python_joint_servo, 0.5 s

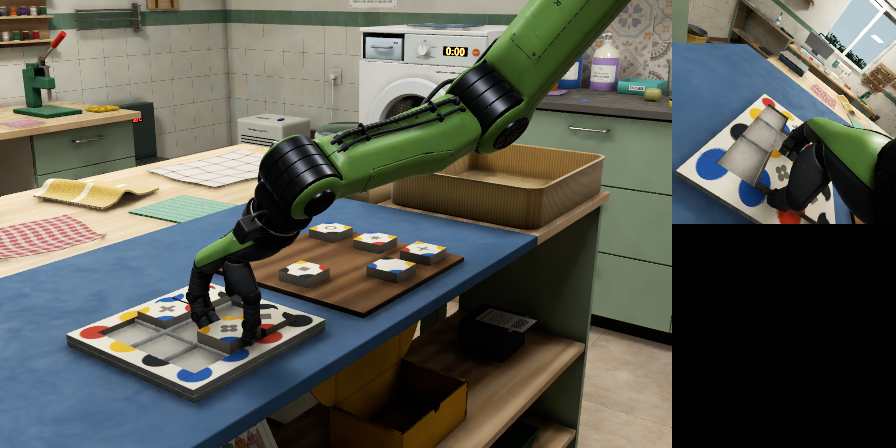R joints 2 37 82 -80 83, 410 -519 33, -2 -1 -100, 12 -99 0, 48, tips 15 15 124, 24 78 125, 7 78 125, -10 43 56. Torso joints 883. Base. Camera 907 148 411, -68 -67 -29, -70 71 0
arm.servo_j([0.029, 0.646, 1.431, -1.395, 1.442])
arm.gripper.move(0.048)
arm.move_thumb(0.015, 0.015, 0.124)
arm.move_index(0.024, 0.078, 0.125)
arm.move_middle(0.007, 0.078, 0.125)
arm.move_ring(-0.010, 0.043, 0.056)
torso.move(0.883)
base.move(0.000, 0.000, 0.000)

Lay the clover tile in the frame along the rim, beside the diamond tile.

arm.servo_j([0.030, 0.641, 1.419, -1.380, 1.444])
arm.gripper.move(0.034)
arm.move_thumb(0.019, 0.042, 0.119)
arm.move_index(0.023, 0.065, 0.123)
arm.move_middle(0.006, 0.066, 0.123)
arm.move_ring(-0.010, 0.042, 0.057)
